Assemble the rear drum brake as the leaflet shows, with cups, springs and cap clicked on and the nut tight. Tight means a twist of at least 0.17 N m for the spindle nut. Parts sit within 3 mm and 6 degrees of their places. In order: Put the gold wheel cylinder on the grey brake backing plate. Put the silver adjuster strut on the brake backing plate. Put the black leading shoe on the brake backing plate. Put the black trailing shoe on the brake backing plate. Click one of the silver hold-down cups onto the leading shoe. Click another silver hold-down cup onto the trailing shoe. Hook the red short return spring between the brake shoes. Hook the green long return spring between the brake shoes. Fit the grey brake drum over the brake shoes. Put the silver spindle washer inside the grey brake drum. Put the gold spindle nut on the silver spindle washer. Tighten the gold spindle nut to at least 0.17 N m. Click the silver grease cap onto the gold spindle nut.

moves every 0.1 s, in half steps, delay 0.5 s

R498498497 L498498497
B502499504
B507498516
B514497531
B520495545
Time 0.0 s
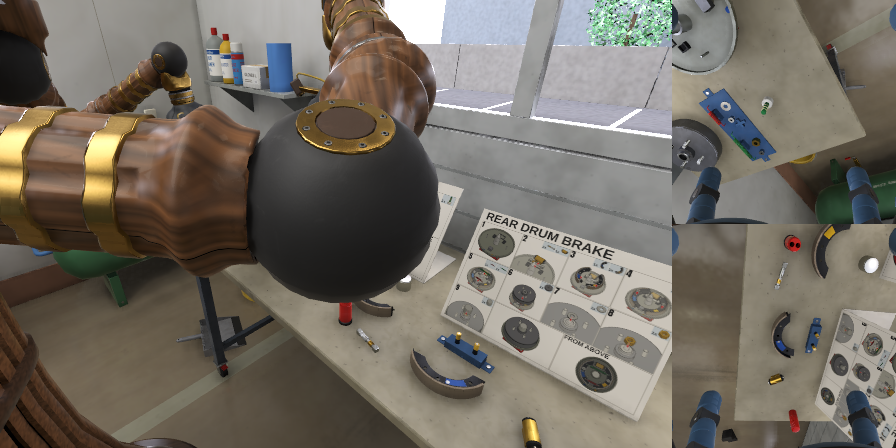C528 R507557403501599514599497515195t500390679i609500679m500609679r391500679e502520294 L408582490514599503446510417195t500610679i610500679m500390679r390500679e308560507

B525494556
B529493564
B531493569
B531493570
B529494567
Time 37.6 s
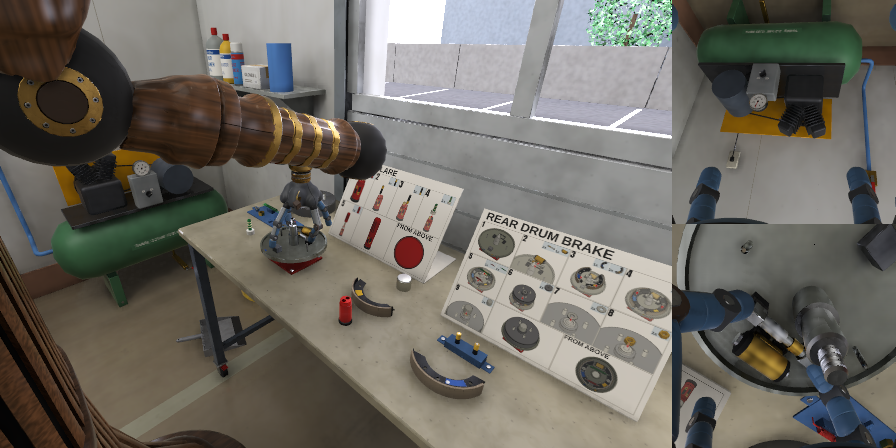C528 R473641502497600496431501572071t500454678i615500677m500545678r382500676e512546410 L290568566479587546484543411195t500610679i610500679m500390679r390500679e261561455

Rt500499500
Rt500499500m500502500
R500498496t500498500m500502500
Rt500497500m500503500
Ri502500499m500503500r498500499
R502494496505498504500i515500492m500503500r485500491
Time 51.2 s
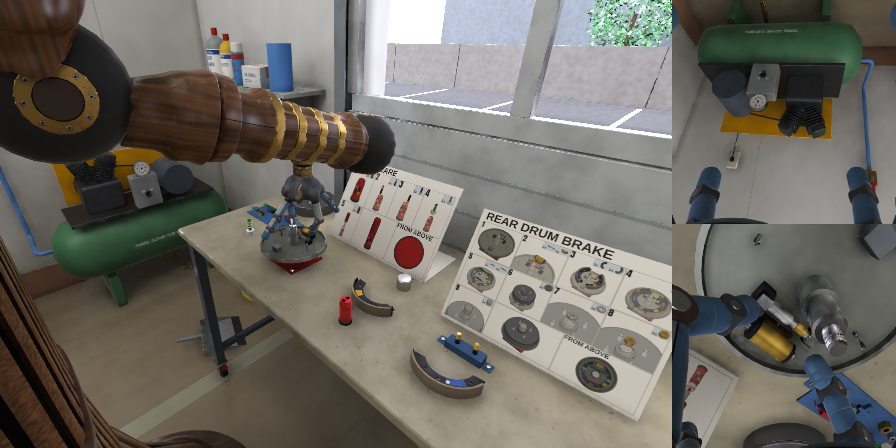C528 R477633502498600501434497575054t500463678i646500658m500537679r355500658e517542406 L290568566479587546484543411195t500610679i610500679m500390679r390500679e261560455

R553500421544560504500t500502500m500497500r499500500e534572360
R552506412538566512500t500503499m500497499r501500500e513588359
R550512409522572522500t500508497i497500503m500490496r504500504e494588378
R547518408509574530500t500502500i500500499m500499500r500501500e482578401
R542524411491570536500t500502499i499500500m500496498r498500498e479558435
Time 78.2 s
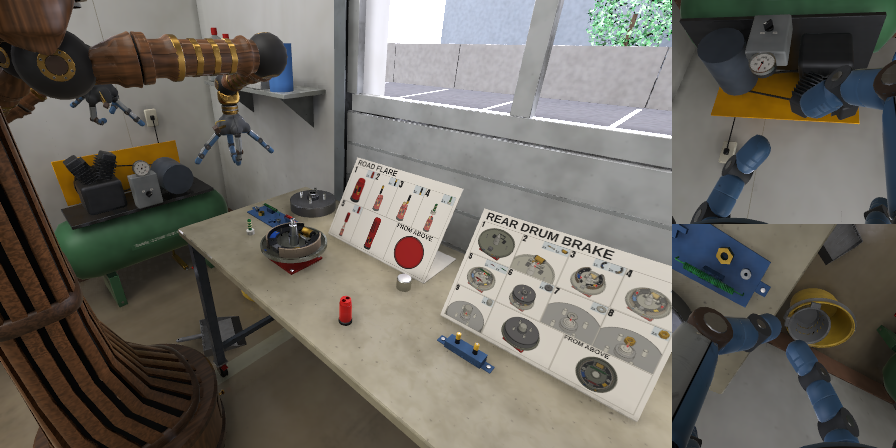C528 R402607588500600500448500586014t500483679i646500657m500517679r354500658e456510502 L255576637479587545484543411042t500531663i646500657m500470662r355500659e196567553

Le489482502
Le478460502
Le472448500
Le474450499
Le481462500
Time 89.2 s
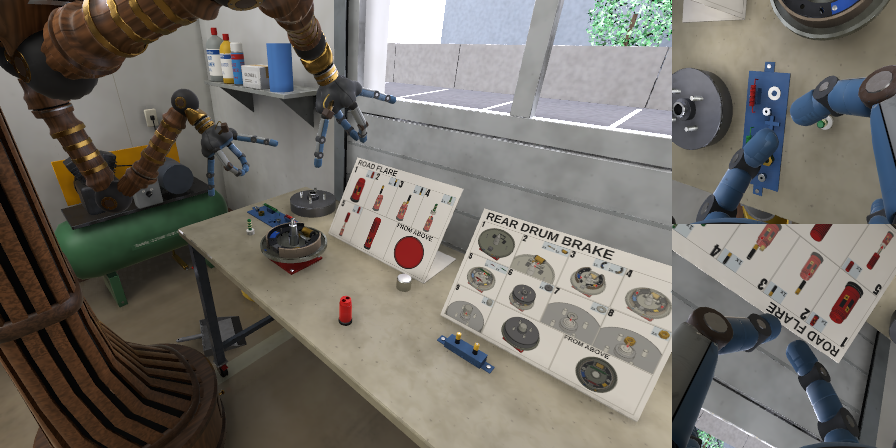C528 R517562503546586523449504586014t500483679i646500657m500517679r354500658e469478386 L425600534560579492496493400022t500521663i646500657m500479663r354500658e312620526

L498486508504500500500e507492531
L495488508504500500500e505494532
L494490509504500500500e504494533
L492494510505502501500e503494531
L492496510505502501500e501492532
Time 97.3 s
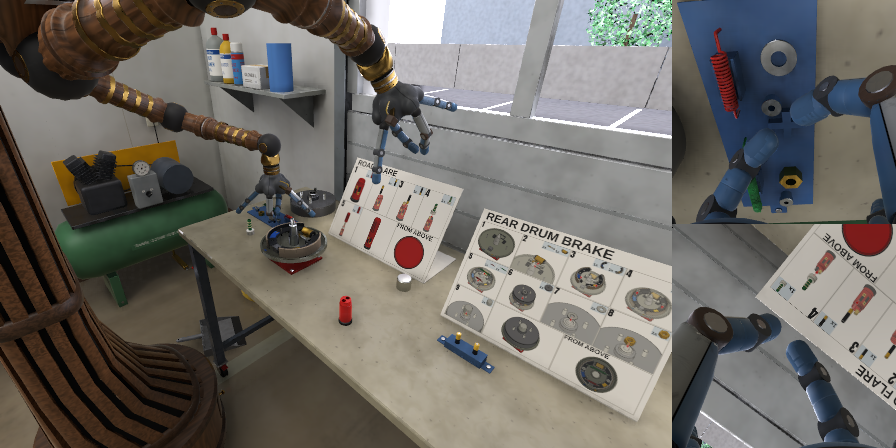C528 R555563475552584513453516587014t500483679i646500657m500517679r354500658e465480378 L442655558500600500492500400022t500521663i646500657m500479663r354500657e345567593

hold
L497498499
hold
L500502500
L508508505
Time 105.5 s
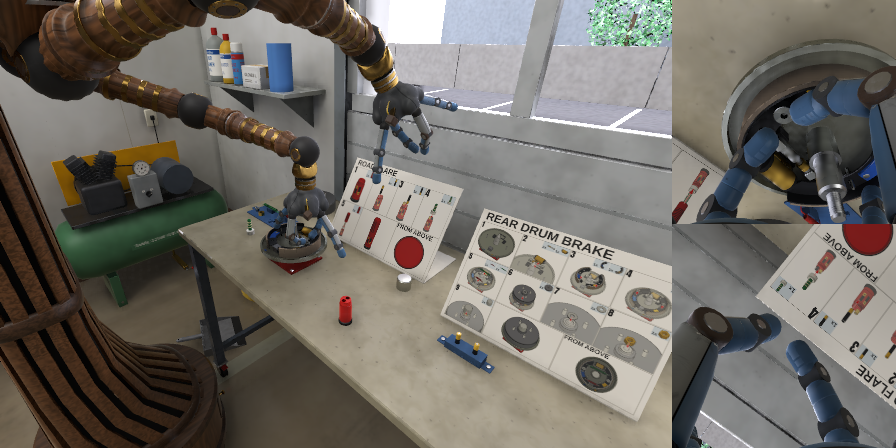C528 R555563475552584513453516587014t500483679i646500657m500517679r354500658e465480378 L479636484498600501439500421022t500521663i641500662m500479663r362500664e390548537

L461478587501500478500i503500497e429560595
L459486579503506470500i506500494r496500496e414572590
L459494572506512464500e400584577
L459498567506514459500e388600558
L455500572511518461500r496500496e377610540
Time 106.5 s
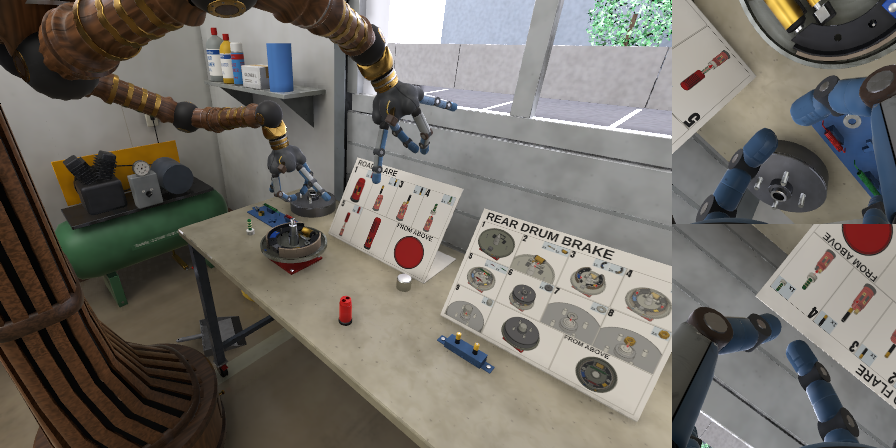C528 R555563475552584513453516587014t500483679i646500657m500517679r354500658e465480378 L468619528535594503436526427023t500521663i640500663m500479663r357500660e352573582

L424538595538548517500e431462568
L421546590531548528500e453446568
L421552585521548543500e478432565
L422558580506548557500e511424552
L425564573494546564500e533430539
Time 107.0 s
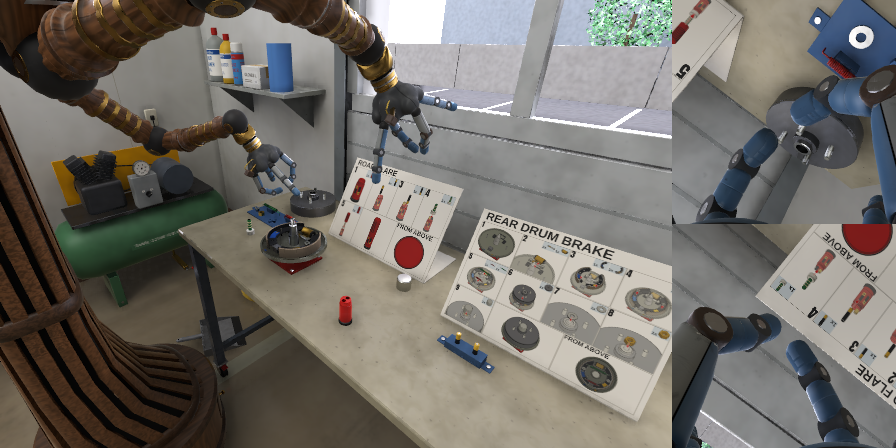C528 R555563475552584513453516587014t500483679i646500657m500517679r354500658e465480378 L451623554552585512422552464023t500521663i640500663m500479663r357500660e321587591

L428568562488540557500e528454523
L434568549485532542500e517478508
L453560531490520522500
L473548514496508509500
L488526503
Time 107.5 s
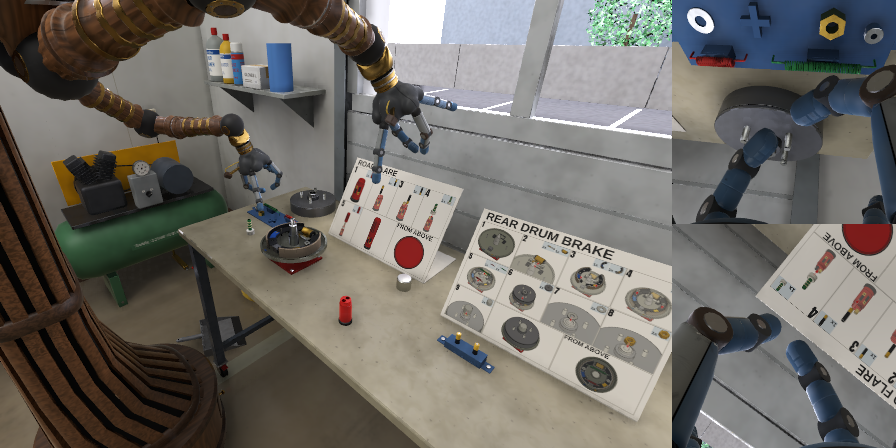C528 R555563475552584513453516587014t500483679i646500657m500517679r354500658e465480378 L430637577525596510404523515023t500521663i640500663m500479663r357500660e315570607

hold
hold
hold
hold
L497500499
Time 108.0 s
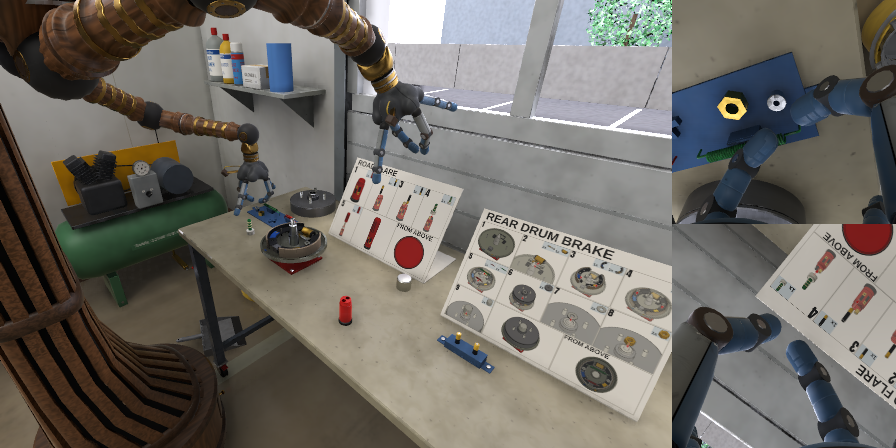C528 R555563475552584513453516587014t500483679i646500657m500517679r354500658e465480378 L417654587500600499406500535023t500521663i640500663m500479663r357500660e315569607

L500506493
L503514489500502500500
L502518492
L500520496t500497500m500504499r497500497
L499514498t500495500m500506499
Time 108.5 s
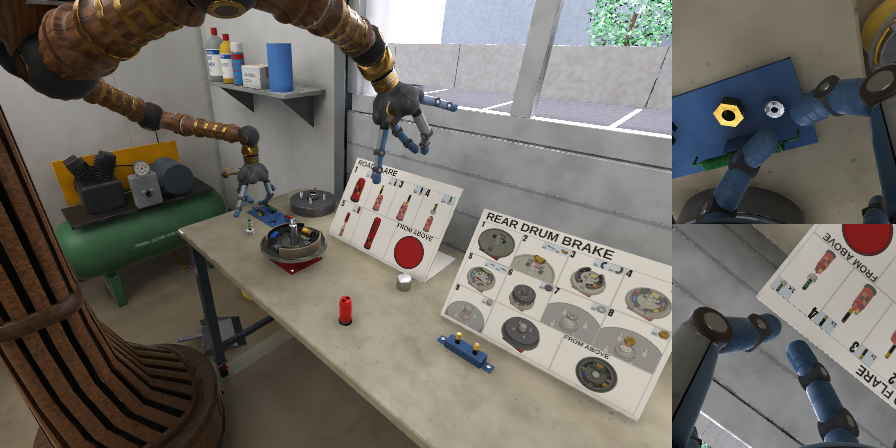C528 R555563475552584513453516587014t500483679i646500657m500517679r354500658e465480378 L417654587500600500406500534023t500521663i640500663m500479663r357500660e315569607

hold
Lt500495500m500505500
Lt500495500m500505500
Lt500498500m500502500
L497500499t500498497i505500496m500505496r497500497
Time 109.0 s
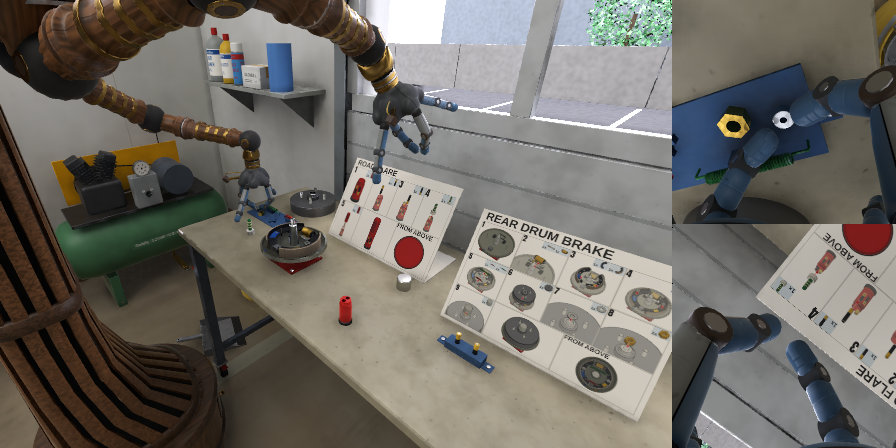C528 R555563475552584513453516587014t500483679i646500657m500517679r354500658e465480378 L418659585500600500406500535017t500518663i640500663m500482663r357500661e317571605

Lt500496495i501500499m500509492r501500501
Lt500493494i496500503m500512490r505500504
L497496499i493500506m500511491r507500506
L497484499i494500505m500511492r508500506
L496472498t500492494i496500503r507500505
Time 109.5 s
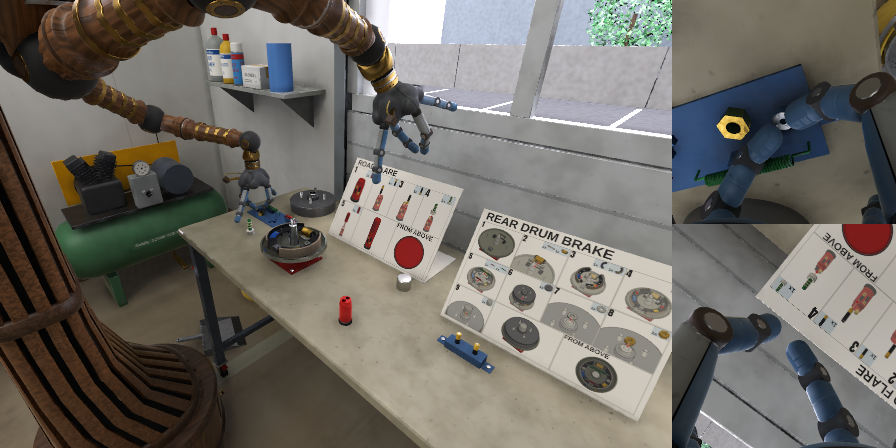C528 R555563475552584513453516587014t500483679i646500657m500517679r354500658e465480378 L418659585500600500406500535011t500515664i641500662m500485664r358500661e316571605

L494462487i496500503r505500503e505484509
L493452474e508482509
L493438446e513486506
L493428420501500497500e519490500
L499426405504500488500e514496496
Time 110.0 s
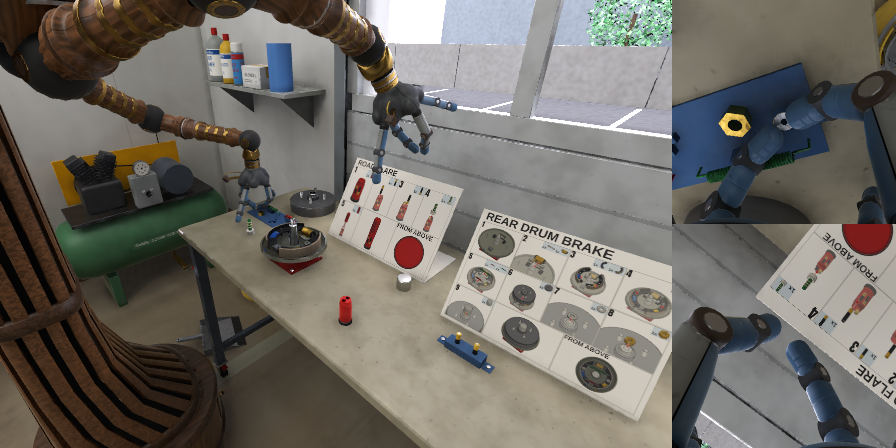C528 R555563475552584513453516587014t500483679i646500657m500517679r354500658e465480378 L418656584500600500406500535011t500516663i632500669m500485663r369500670e316571606

L506432398508496474500e505508492
L512444392507482458500
L517454389503470447500
L526462388491460447500
L538470388479454454500
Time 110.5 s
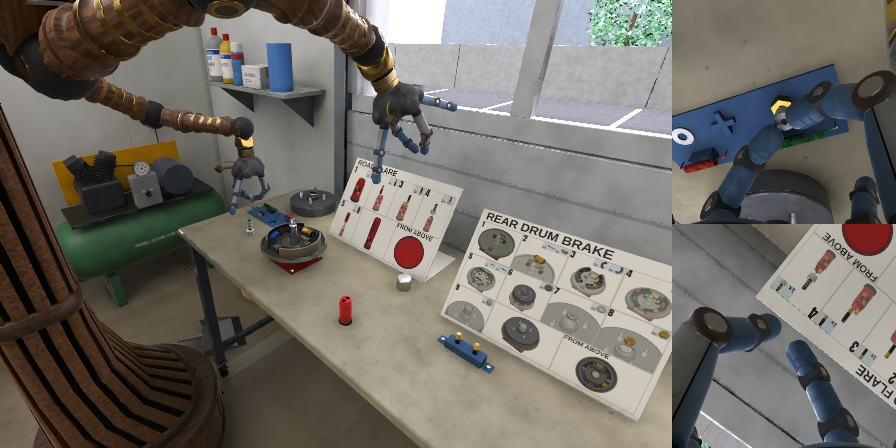C528 R555563475552584513453516587014t500483679i646500657m500517679r354500658e465480378 L417639568505600502406504535011t500516663i630500670m500485663r376500674e317567607

L548480398473454479500e542572419
L553488407470456504500e585544420
L554498423474460518500i499500501r495500497e605506438
L548504440481468526500e613466467
L544506452484472528500e613440483
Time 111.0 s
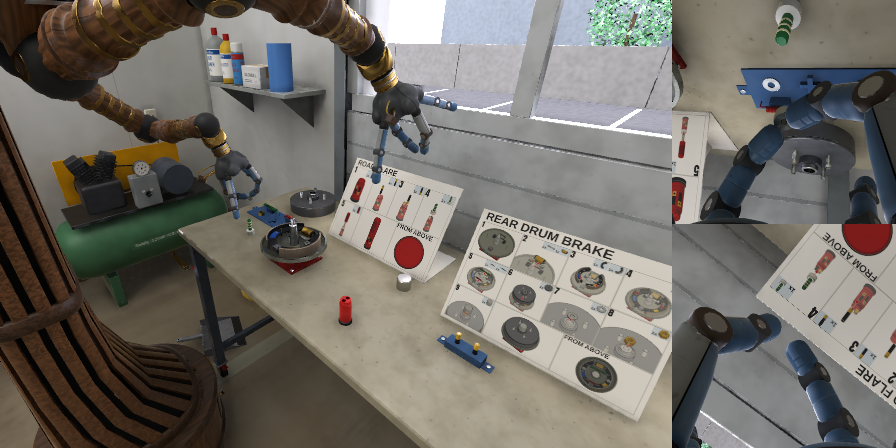C528 R555562475552584513453516587014t500483679i646500657m500517679r354500658e465480378 L425626538544590507410543504011t500516663i630500670m500485663r376500674e313585595

L545506454487472529500e611432482
L556512457490472530500e615420474
L567522460492472529500e616420456
L567526468494476525500e591446442
L545532482496484512500e552482450
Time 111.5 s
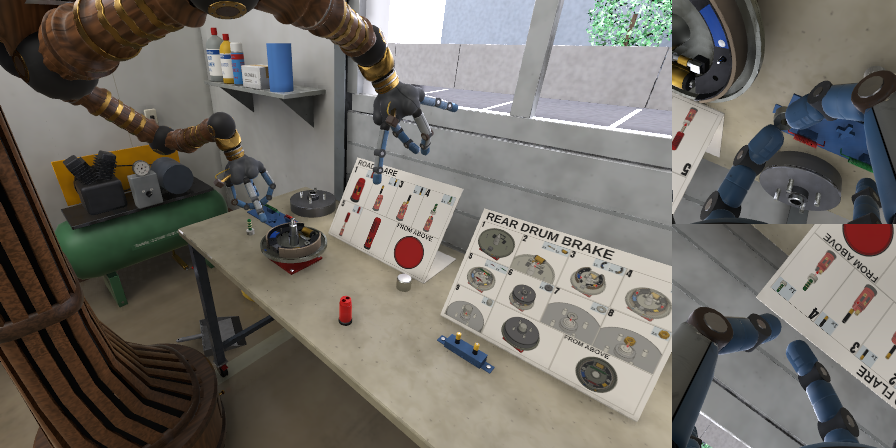C528 R555563475552584513453516587014t500483679i646500657m500517679r354500658e465480378 L439627518525597501410524464011t500516663i628500672m500485663r373500672e342583581

L523532495499492503500
hold
hold
L497500502
hold
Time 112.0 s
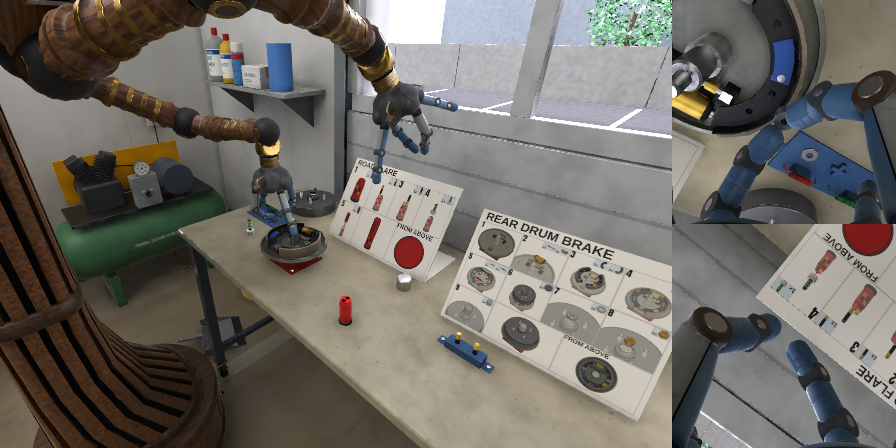C528 R555563475552584513453516587014t500483679i646500657m500517679r354500658e465480378 L454633508501600498418500442011t500516663i627500672m500485663r372500672e367568569

L499500498499500498500
L500502500495500496500
L498504501495500496500
L497506502
L496508500
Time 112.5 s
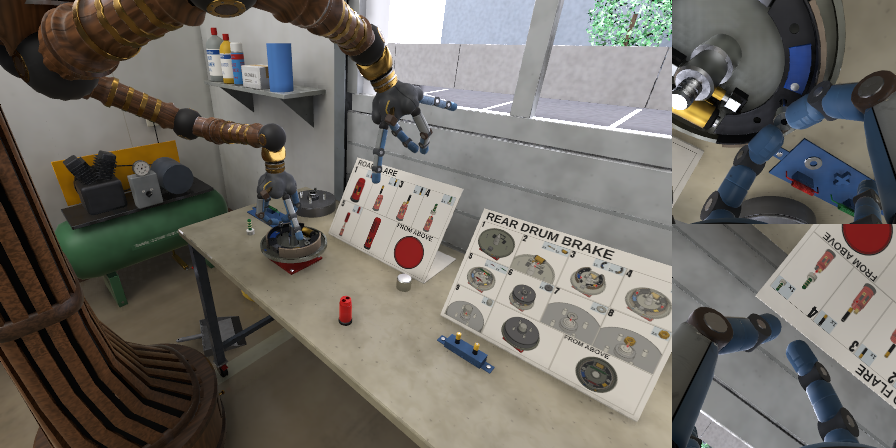C528 R555563475552584513453516587014t500483679i646500657m500517679r354500658e465480378 L455636508502600498419500441011t500516663i627500672m500485663r372500672e367568568

L497508499
L497508499
L498508501
L498508501t500491494m502510493
hold
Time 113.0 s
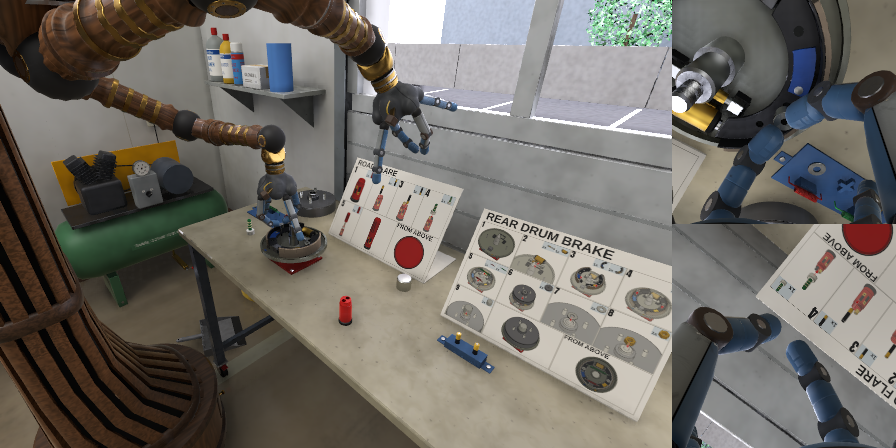C528 R555563475552584513453516587014t500483679i646500657m500517679r354500658e465480378 L456637508503600496419500441011t500516663i627500672m500485663r372500672e366570569

hold
hold
L498502501t500490492m501513490r498500499
L498506501t500486489i503500498m501520484
L498510501t500486488i502500498m501521483
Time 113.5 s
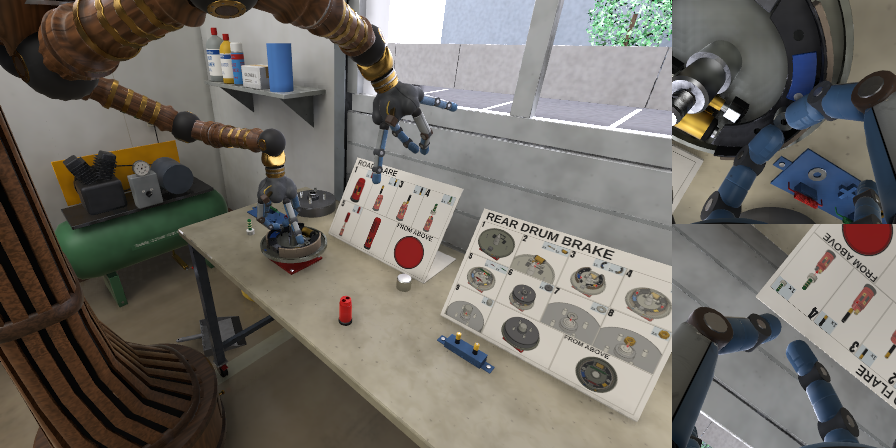C528 R555563475552584513453516587014t500483679i646500657m500517679r354500658e465480378 L456640508503600496419500441011t500515663i627500672m500485663r372500672e365571568

L498514501
L498518501
L498520501r501500500
Lt500485490i505500497m500521483
Lt500485490r502500501
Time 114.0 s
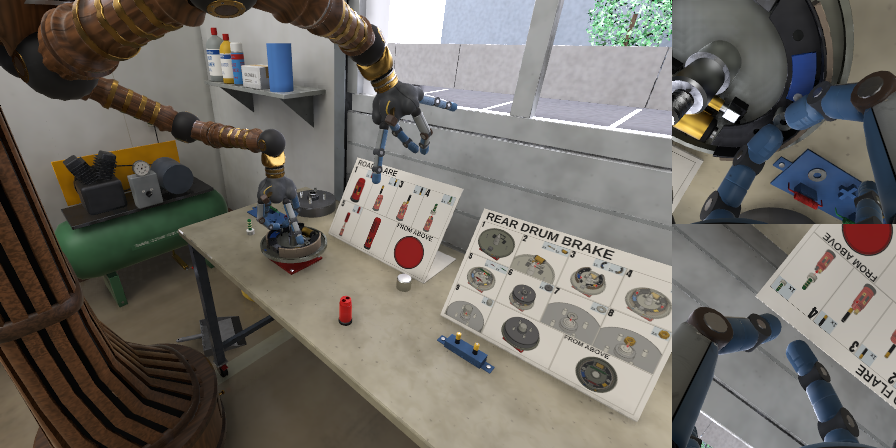C528 R555563475552584513453516587014t500483679i646500657m500517679r354500658e465480378 L455640508504600496419500441011t500515663i628500672m500485663r371500671e365571568

Lr506500503
hold
hold
L498512501r505500503
L498506501t500489493m500516488r504500502
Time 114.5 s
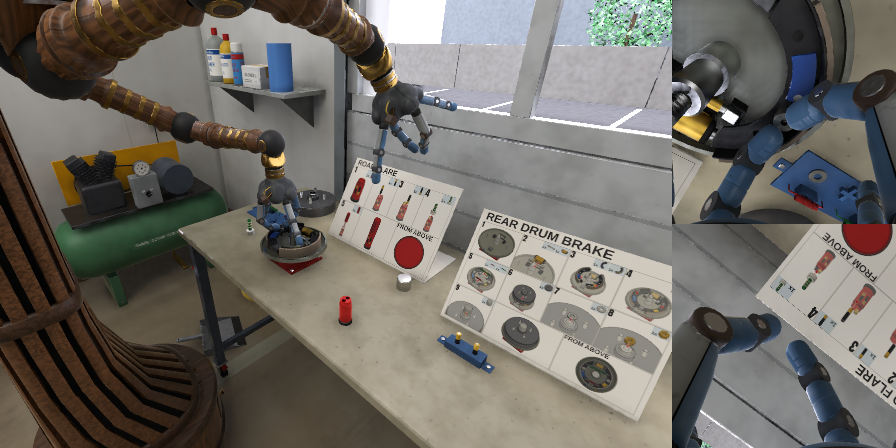C528 R555563475552584513453516587014t500483679i646500657m500517679r354500658e466480378 L455640508504600495419500441011t500516662i626500673m500485662r372500671e365571568

L498504501t500496497m500506496r501500500
L498502501t500501500m500499500r497500498
L498500501t500501500
Lt500502500m500497500
hold
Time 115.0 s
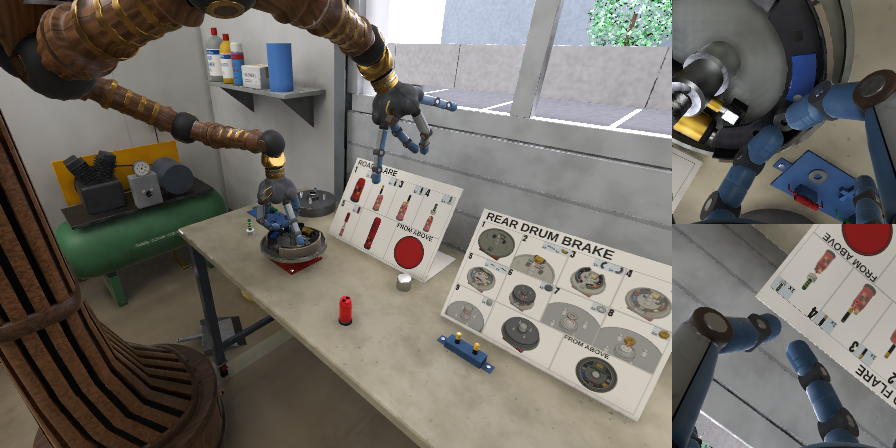C528 R555563475552584513453516587014t500483679i646500657m500517679r354500658e466480378 L455640508504600495419500441011t500516662i629500671m500485662r380500676e365571568

hold
Li504500497m500498500r494500497
Li508500495r486500491
L497488499i517500487m500501500r478500484
L497472499t500497498i513500489m500506497r486500490e509484504
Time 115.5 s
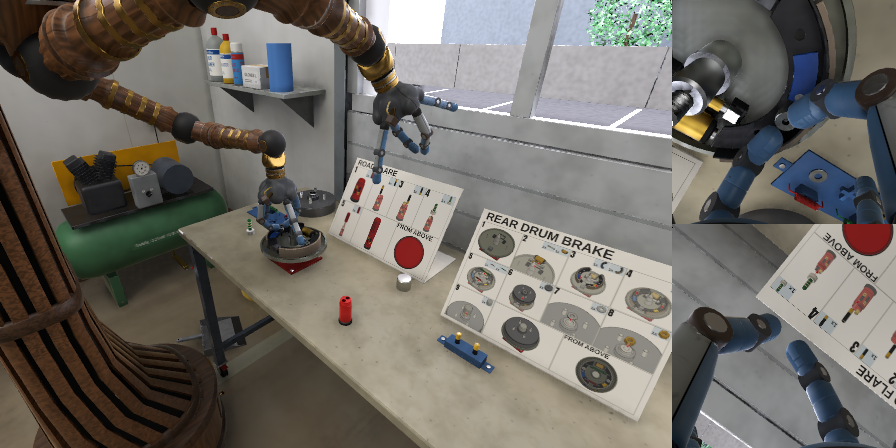C528 R555563475552584513453516587014t500483679i646500657m500517679r354500658e465480378 L456641508504600496419500441016t500518662i629500671m500483662r377500674e365571568

L496456512501500495500t500499500i510500491m500501500r490500492e501482518
L495446534504498488500t500495498i499500500m500506496r500500501e486484534
L491452555508496474500t500500502i503500498m500498502r497500497e454514544
L490466572509494457500t500499500i501500500m500503499r499500500e414554547
L489478582510492447500t500502502i503500498m500497503r497500498
L490494592510492454500
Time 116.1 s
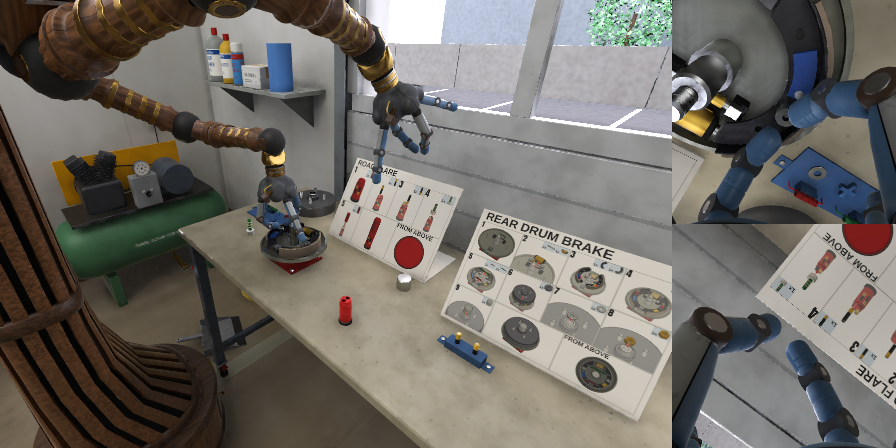C528 R555563475552584513453516587014t500483679i646500657m500517679r354500658e465480378 L456637508504600496419501441013t500517661i642500660m500485661r357500660e365569570

L492514603508490467500m500497502
L498538604514488501500e477496521
L503558597523484538500r498500498e564452498
L506570579527482552500e602444471
L505580558528484546500e596462451
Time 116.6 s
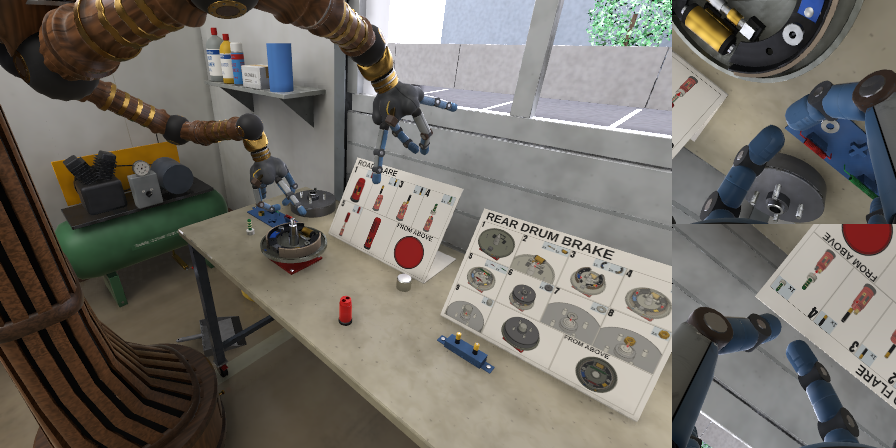C528 R555563476552584513453516587014t500483679i646500657m500517679r354500658e465480378 L455627527538593504428532438011t500516662i646500658m500486662r354500657e342580585

L498570536522490529500e564484454
L494550518e527502472
L492528507503498501500
hold
hold
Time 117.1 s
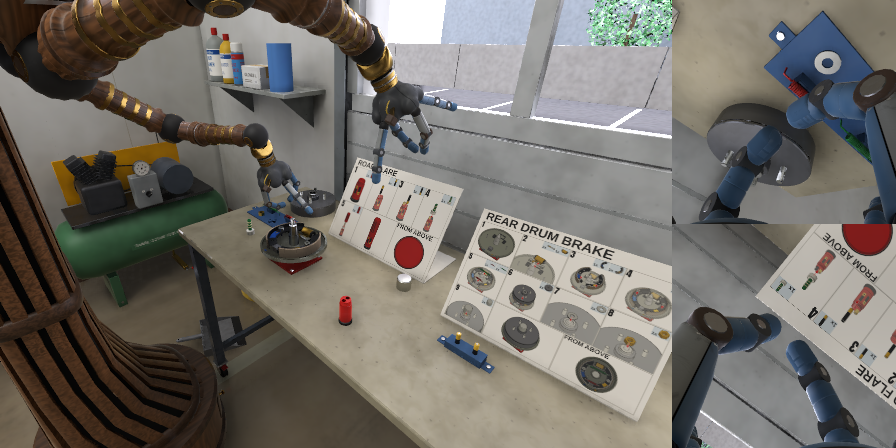C528 R555563475552584513453516587014t500483679i646500657m500517679r354500658e465480378 L456642553519595525430531435014t500517663i646500657m500483663r356500659e352573582

hold
hold
hold
L503506501501500502500
L505514501
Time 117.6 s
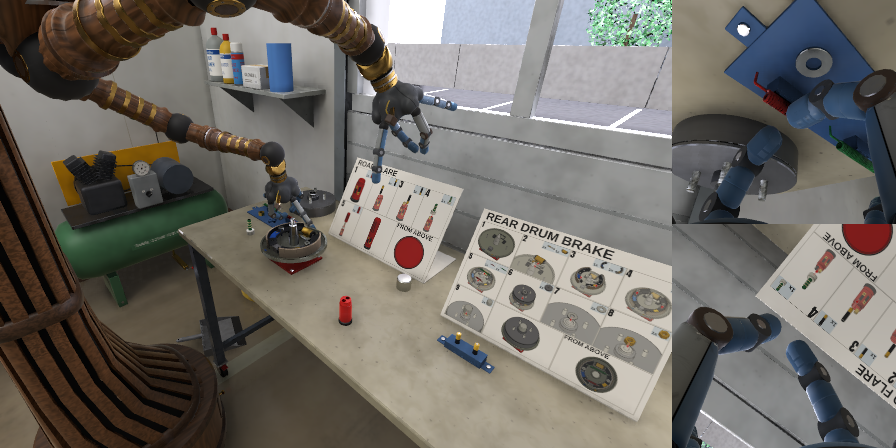C528 R554562475553584513453516587014t500483679i646500657m500517679r354500658e465480378 L455651557510594532430529435014t500517663i646500657m500483663r356500659e354574579

L504518500500498500500
L502518499t500497500m500503500r498500498
L500512500t500495500m500505500
Lt500495500m500505500
Lt500495500m500505500r498500498
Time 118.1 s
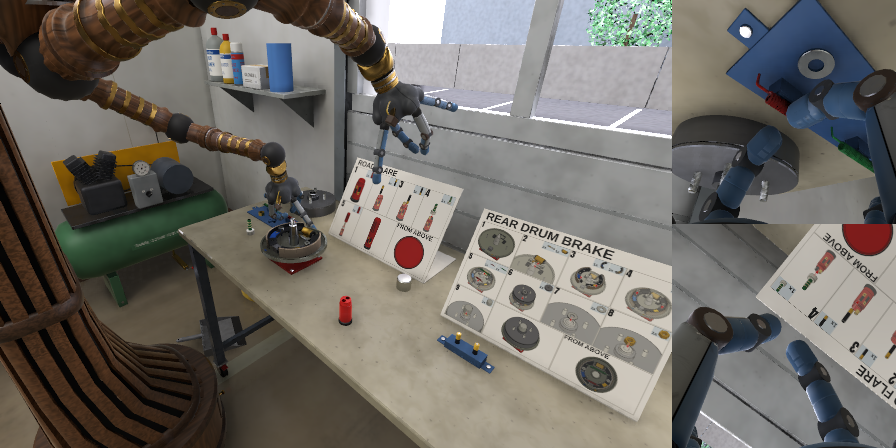C528 R555563475552584513453516587014t500483679i646500657m500517679r354500658e465480378 L456653557509594533430529435014t500517663i646500657m500483663r356500659e355574577

Lt500499500m500501499
Lt500498498i499500501m500505496r499500499
Lt500496495i495500504m500509492r502500501
L497500499t500494495i491500508m500511491r506500505
Lr508500506
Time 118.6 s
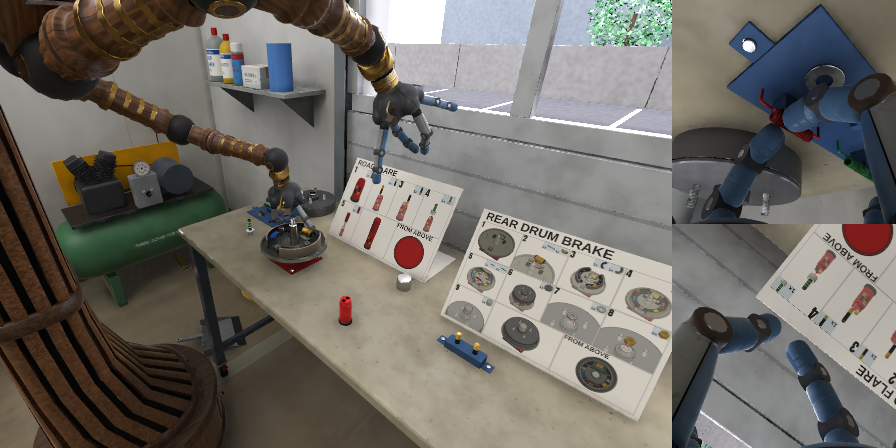C528 R555563475552584513453516587014t500483679i646500657m500517679r354500658e465480378 L457656557508594533430529435006t500512663i646500657m500487664r356500660e356575576

Li492500506r506500504
L497500499i492500506r504500503
Li492500506r501500501
Li492500505
Li495500504
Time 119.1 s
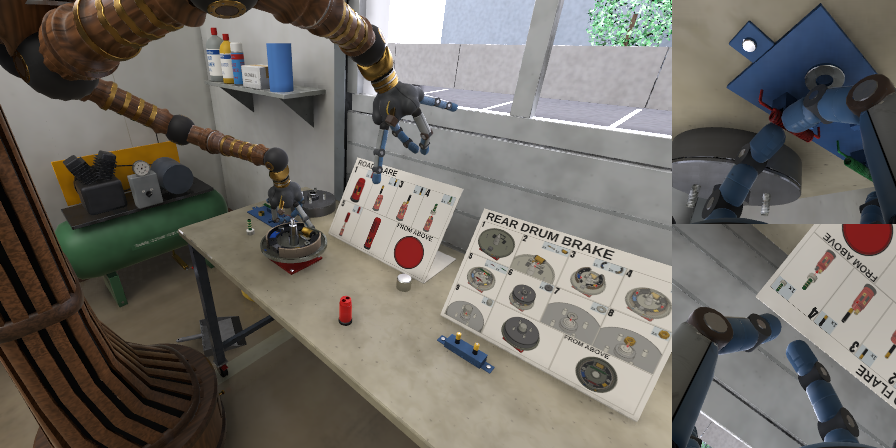C528 R555563475552584513453516587014t500483679i646500657m500517679r354500658e465480378 L457656557508594533430529435005t500512663i640500663m500487663r363500666e356575576

hold
L496494500i494501504m500511492r501500500
L496482500i495501503
L495468499
L490456492500500500500i498500501r505500503e505484511
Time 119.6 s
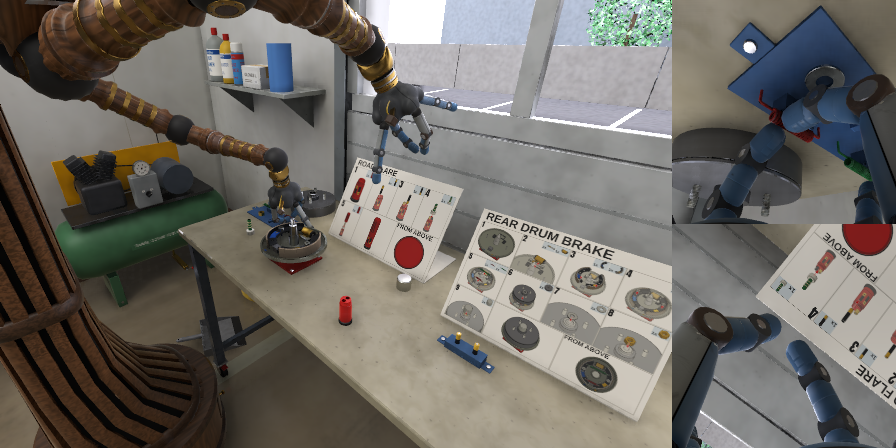C528 R555563475552584513453516587014t500483679i646500657m500517679r354500658e465480378 L457656557509594532430529435005t500512663i632499669m500487663r370500671e355575576

L483442480497502490500i497500502r507500504e485492525
L472426465489504478500e453508538
L464418452483506468500e429524541
L464416440477508458500r503500501e411540535
L466422425473510456500i501500499e411548519
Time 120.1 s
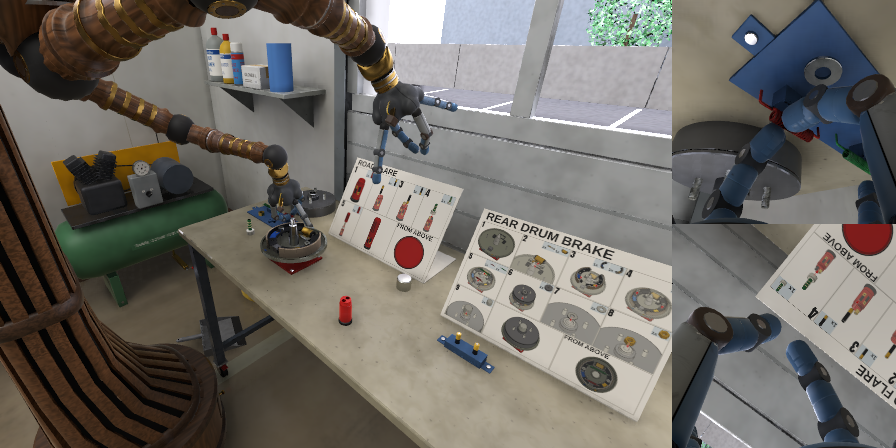C528 R555563475552584513453516587014t500483679i646500657m500517679r354500658e465480378 L456652557509594532430529435005t500512663i627500672m500487663r372500671e355574578

L472430412475510463500r503500501e437544501
L481444399478506476500i500500499r504500501e475532482
L492460390484504489500i498500501e516520469
L498474389491504501500i496500502r502500501e559490469
L505490396501502513500i495500502e605440483
